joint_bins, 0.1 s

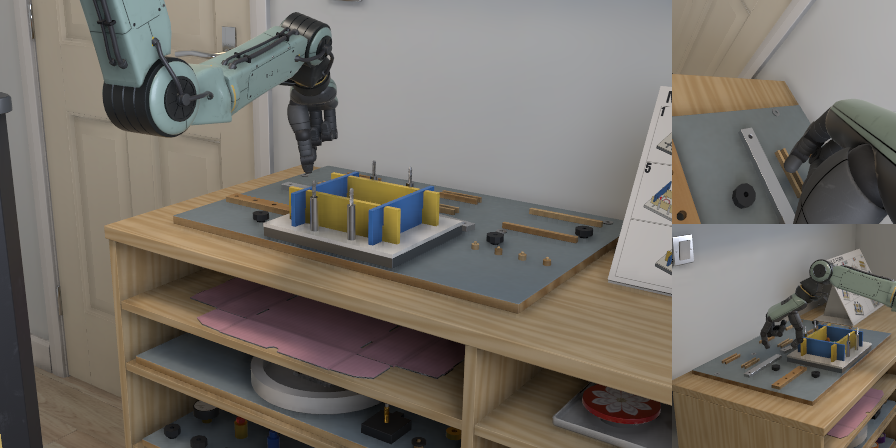R joints -14 10 92 17 -67 -33, 609 206 97, 7 -2 -100, 71 70 4, 41, tips 20 16 142, 19 100 147, 8 53 89, -13 49 79. Torso joints 764. Base. Camera -442 -1012 495, 64 70 -31, 74 -68 0

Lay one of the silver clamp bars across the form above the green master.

120 132 118 111 136 158 71 129 129 127 129 125 125 128 128 128 128 128 128 128 128 128 128
